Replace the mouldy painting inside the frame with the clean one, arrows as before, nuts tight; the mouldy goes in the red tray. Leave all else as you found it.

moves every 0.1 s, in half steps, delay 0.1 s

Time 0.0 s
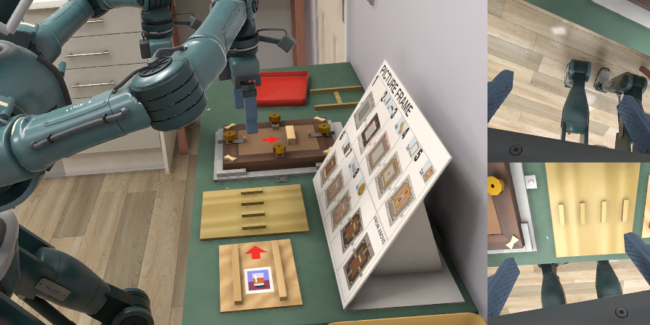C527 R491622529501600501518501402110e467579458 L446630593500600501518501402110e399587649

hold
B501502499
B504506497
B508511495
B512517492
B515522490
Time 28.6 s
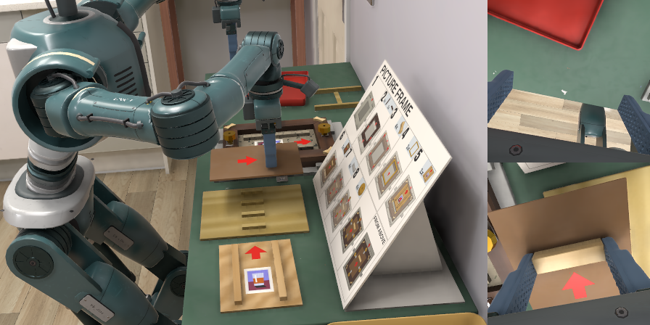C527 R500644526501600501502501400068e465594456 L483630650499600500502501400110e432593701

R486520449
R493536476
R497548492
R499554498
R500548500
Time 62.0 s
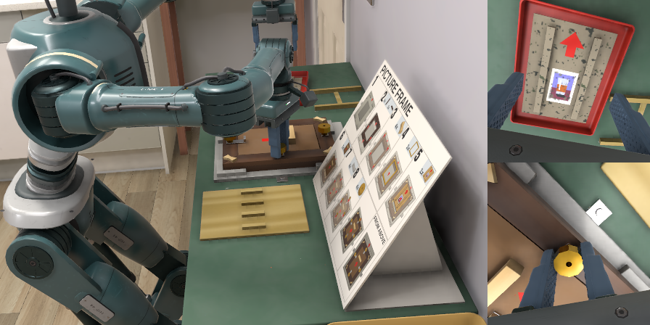C527 R507655558500600500448500415026e485597486 L511639677500600500599500487091e440592698

R500500500500542500500
R500500500499572498500
R500500500499596498500e501490504
R500500500499608498500
R500500500499610498500
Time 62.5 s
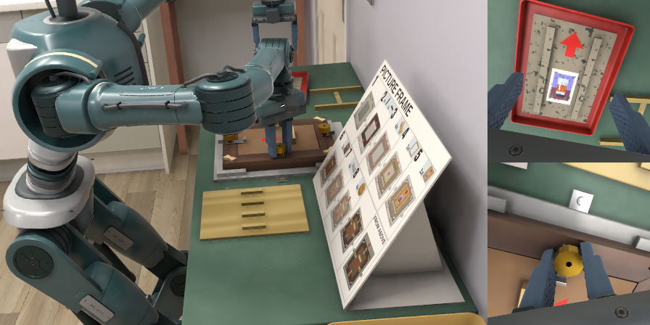C527 R507655558500600500405500469026e485595486 L511638677500600500599500487091e440592698

R500500500499610498500
R500500500499606498500
R500500500499584498500
R500500500499560498500e501492504
R500500500500532500500
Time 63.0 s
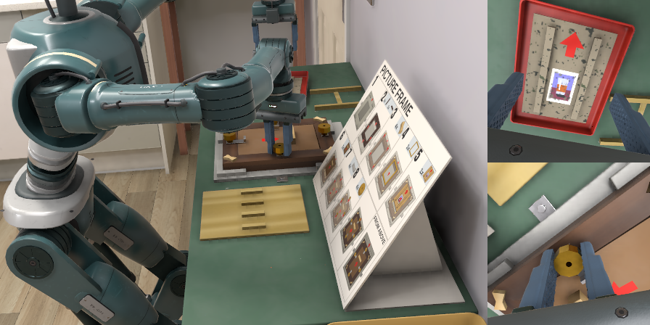C527 R507655558500600500413500549026e485594486 L511638677500600500599500487091e440592699

R502500499500512500500
hold
hold
R500500500500502500510
R500500500500502500509
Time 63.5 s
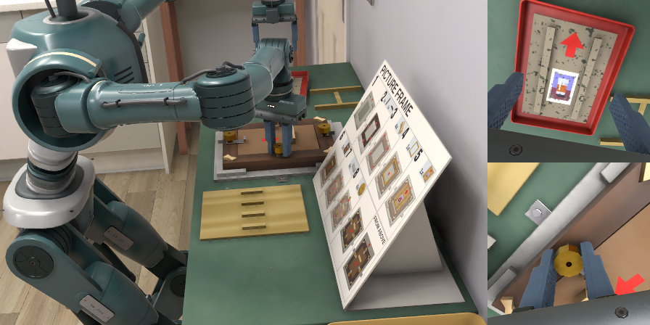C527 R507655558500600500415500553030e485594486 L511639677500600500599500487091e440592699

R500500500
hold
R500490500
R500472500
R511466509500514500520
R528472522499538498500
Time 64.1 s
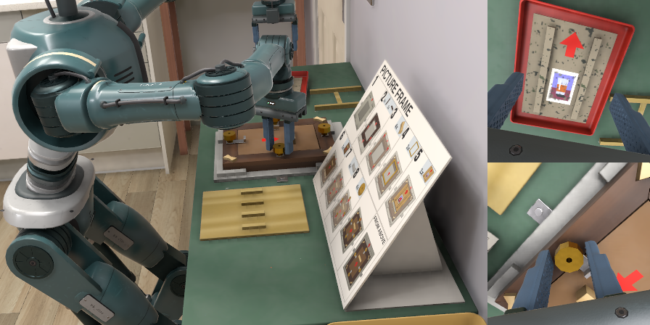C527 R507652558500600500416500554035e485592487 L511638677500600500599500487091e440592699

R552484542499566498500
R579494564500594500500
R592500575500610500500
R591500573499614498500
R571500555498616497500
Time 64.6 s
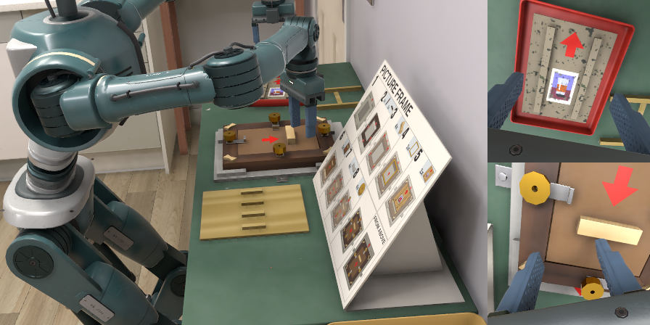C527 R525649572499600500478500597055e489592510 L511639677500600500599500487091e440592699

R539500531499616496500
R515504511500608497500
R507508503500594497500
R503520500499566498500e498500501
R500534500500530500500e500506500
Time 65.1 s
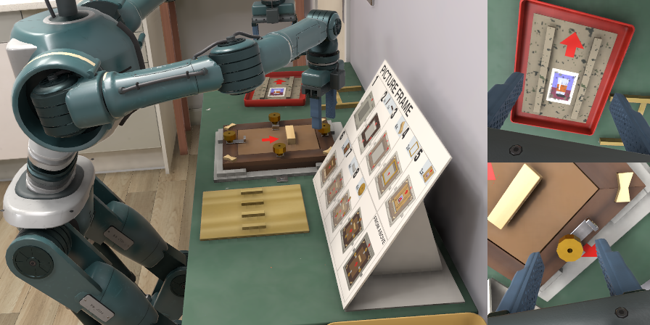C527 R533650578500600500567500574055e489592518 L511638677500600500599500487091e440592698

R500534500500488500500e500516497
R500520500500446500500e502514499
R500506500500414500500
R500500500501396502500
R500500500501388502500
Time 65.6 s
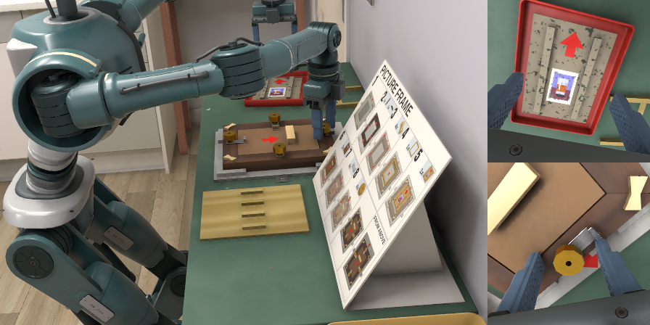C527 R533655578500600500534500594055e489595517 L511638677500600500599500487091e440592699

R500500500501384502500
R500500500500384500500
R500500500500384500500
R500500500501396502500
R500500500501418502500
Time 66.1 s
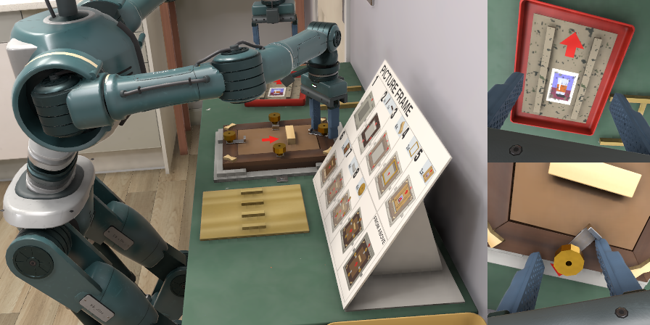C527 R533655579500600500429500570055e490597517 L511639677500600500599500487091e440592699

R500500500500448500461
R500500500500478500500
hold
R500500500500500500500
hold
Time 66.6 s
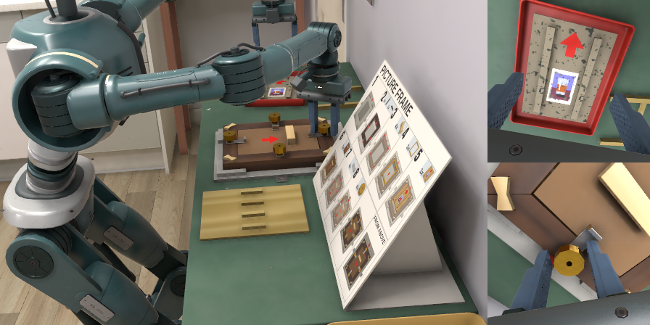C527 R533655578500600500414500551028e490597517 L511639677500600500599500487091e440592699

hold
hold
hold
R500500500500512500500
R500500500500530500500
R500500500499556498500
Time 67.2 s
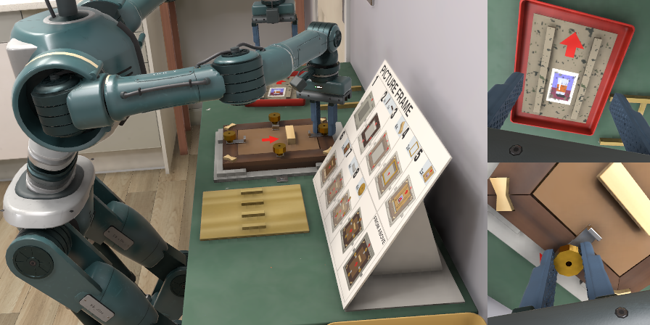C527 R533655578500600500418500557026e490597517 L511639677500600500599500487091e440592699

R500500500499586498500
R500500500499604498500
R500500500499610498500
R500500500499610498500
R500500500497610500500
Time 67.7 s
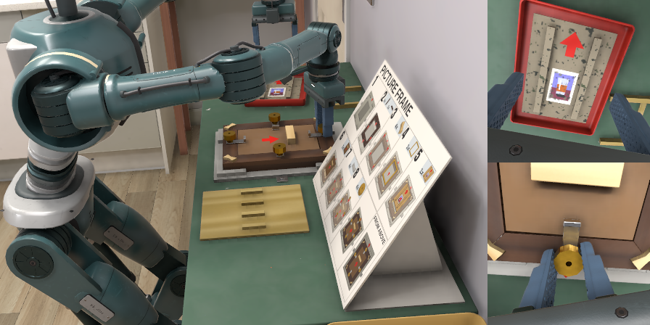C527 R533655579500600501489499599026e490596517 L511638677500600500599500487091e440592699

R500500500497596500500
R500500500497572500500
R500500497497546500500
hold
hold
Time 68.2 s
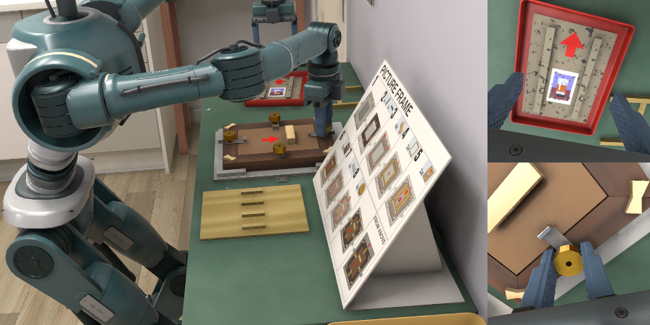C527 R533655579500600501552499586026e489595517 L511639677500600500599500487091e440592699

hold
hold
R502500499497502500510
R502500499497502500509
R500500500
hold
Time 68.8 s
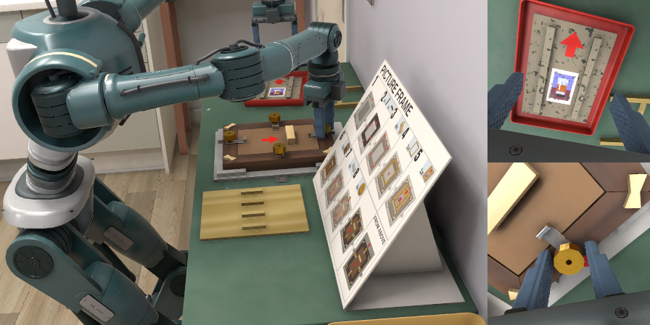C527 R533655578500600500553500585035e489595517 L511639677500600500599500487091e440592698

R498498501
R500482500
R497460500500500500540
R493440493500500500540e496462491
R487430485500500500540
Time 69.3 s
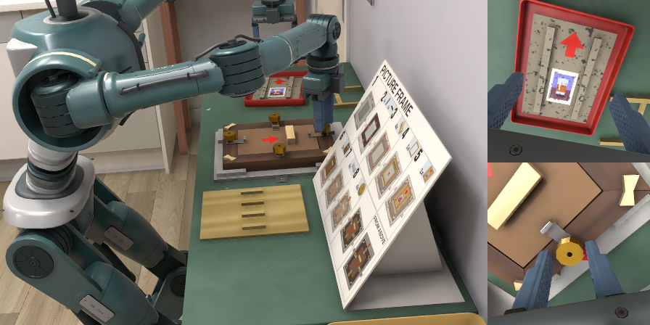C527 R532646577501600500553500585049e489591516 L511639677500600500599500487091e440592699

R474418470500502500540
R460408457501502502540
R455402451501500502540
R457404452500498500539
R466428463498500501500
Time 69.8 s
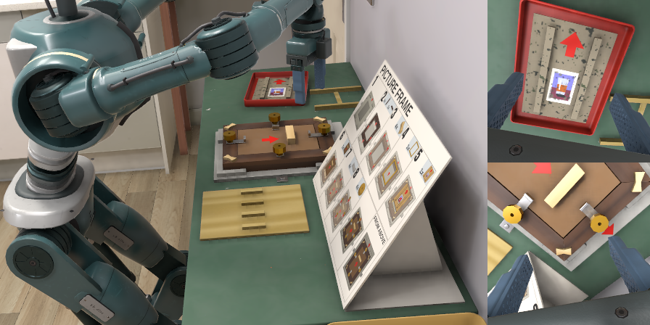C527 R522623567501600500553499585089e485577502 L511639677500600500599500487091e440592699

R478454476
R490480490
R498492497
hold
R500500500
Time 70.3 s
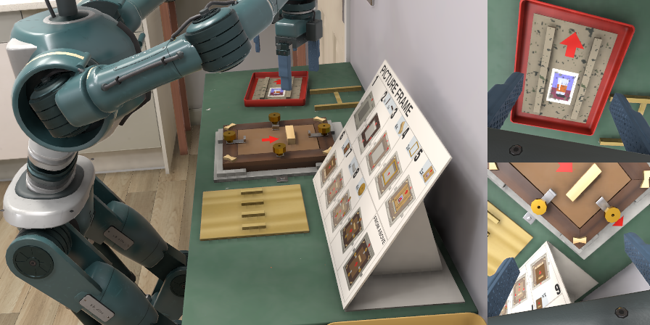C527 R520617564500600500553500585110e483574499 L511639677500600500599500487091e440592699

hold
hold
hold
hold
hold
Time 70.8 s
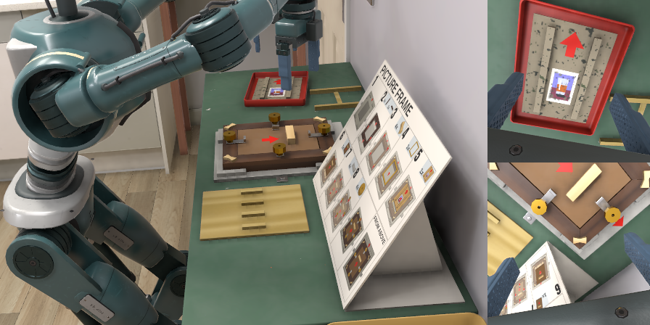C527 R519617564500600500553500585110e483574499 L511638677500600500599500487091e440592699

hold
hold
hold
hold
hold
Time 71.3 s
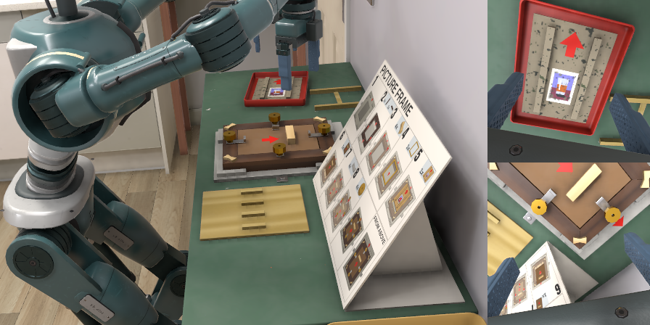C527 R519617564500600500553500585110e483574499 L511638677500600500599500487091e440592699

done
